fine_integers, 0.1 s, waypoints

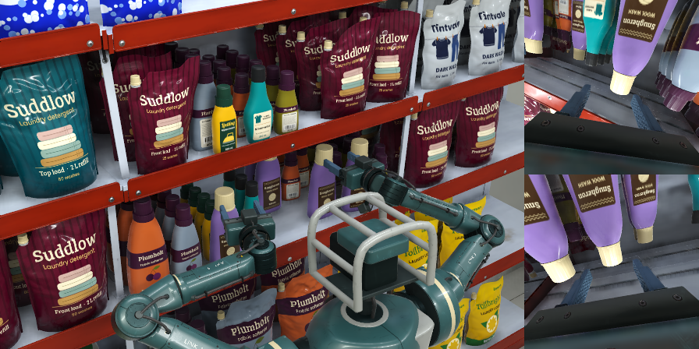R 469 -290 1251, 100 -1 0, 1 100 0, 73. L 408 73 1248, 94 -33 1, 33 94 -1, 73. Base. Camera -830 854 2121, 73 -50 -47, -56 -83 0
46886,-28986,125089,35,15662,-67,7344,40784,7262,124807,2522,15485,-2714,7265,0,0,0

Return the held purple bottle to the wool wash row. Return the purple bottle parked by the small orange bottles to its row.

46944,-29085,125130,109,15663,-130,7343,41514,9177,125082,2557,15500,-2739,7265,20,-42,-5
